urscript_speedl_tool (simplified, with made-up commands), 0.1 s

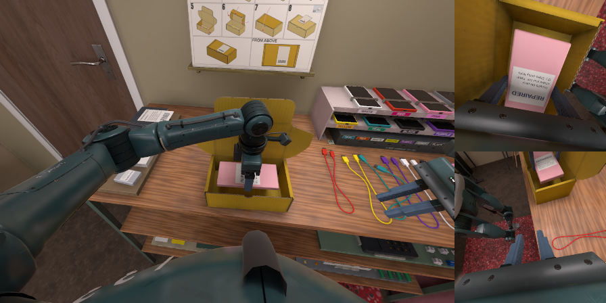R 349 359 195, -64 76 9, 13 -1 99, 28. L 63 434 338, 0 100 6, -8 6 -100, 86. Base. Head 8 45. Camera 518, 0 71 71, 100 0 0

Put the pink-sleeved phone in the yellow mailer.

right: speedl(in_tool([0.000, 0.000, 0.000, 0.00, 0.00, 0.00]), a=5)
right: rq_move(191)
left: speedl(in_tool([0.000, 0.004, 0.137, 0.00, 0.00, 0.00]), a=5)
left: rq_move(62)
set_base([0.000, 0.000, 0.00])
set_head([0.00, 0.00])
